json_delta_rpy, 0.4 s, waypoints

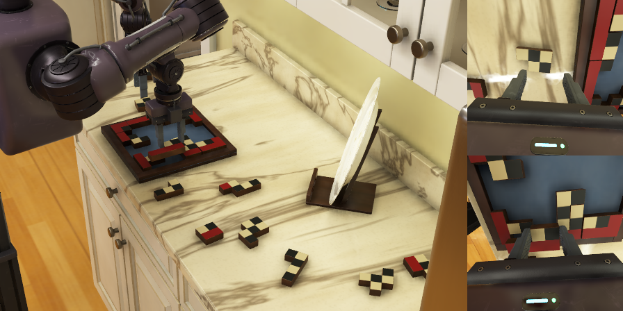R 415 33 66, 0 -1 -100, 99 -11 0, 46. L 482 315 74, 0 -1 -100, -24 -97 1, 60. Base. Camera -378 -1386 1096, 48 68 -55, 82 -57 0

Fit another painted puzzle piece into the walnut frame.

{"right": {"position": {"x": 0.1, "y": 0.2, "z": -3.1}, "rotation": {"roll": 0.1, "pitch": 0.0, "yaw": -0.2}, "grip": 0.33}, "left": {"position": {"x": -0.8, "y": 13.5, "z": -19.5}, "rotation": {"roll": 0.7, "pitch": 0.2, "yaw": -0.4}}, "base": {"forward": 0.0, "left": 0.6, "turn_left": 0.0}}
